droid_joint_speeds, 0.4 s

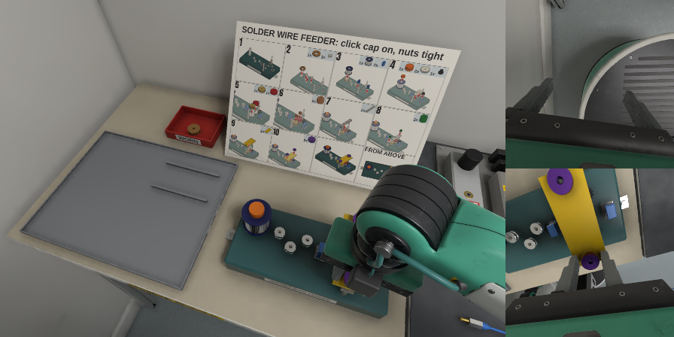R joints 76 67 -83 131 -98 89 -103, 423 -289 969, 0 0 -100, -23 -97 0, 34. L joints -32 8 -10 85 0 -43 1, 185 246 433, 16 -1 -99, -20 -98 -2, 110. Torso joints 667. Camera 262 -185 1434, 58 16 -80, 22 -97 -3

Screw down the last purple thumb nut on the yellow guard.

[0.03, 0.01, -0.04, 0.01, 0.00, -0.03, -1.71, 0.69, 0.00, 0.00, 0.00, 0.00, 0.00, 0.00, 0.00, 0.00, 0.000]
